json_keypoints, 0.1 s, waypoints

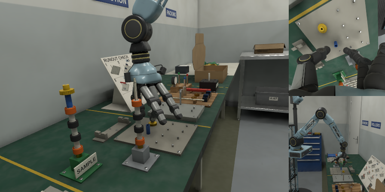R 633 84 844, -8 1 -100, -98 16 8, 40, tips 0 -33 175, 30 124 157, 0 31 178, -30 124 157. Camera 184 495 1079, 72 -64 -27, -68 -73 -7
{"arm": {"points": [641.6, 82.4, 963.9, 662.4, 79.5, 841.9, 602.9, 88.9, 846.6], "thumb": [0.0, -33.0, 175.4], "index": [30.3, 124.3, 157.2], "middle": [0.0, 30.8, 177.8], "ring": [-30.3, 124.4, 156.9]}}

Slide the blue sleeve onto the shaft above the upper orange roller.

{"arm": {"points": [641.7, 82.5, 960.8, 662.3, 79.5, 838.9, 603.1, 89.0, 843.5], "thumb": [0.0, -31.5, 175.4], "index": [30.3, 124.4, 157.1], "middle": [0.0, 29.4, 177.7], "ring": [-30.3, 123.2, 158.0]}}
